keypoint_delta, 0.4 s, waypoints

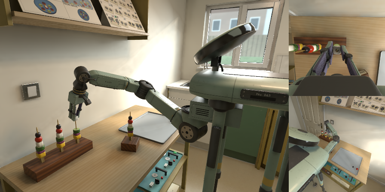R -374 358 878, -30 94 17, 51 0 86, 23. Base. Camera 574, 0 27 96, 100 -1 0

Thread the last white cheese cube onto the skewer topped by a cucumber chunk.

R501553500502500503497500495 B500500500
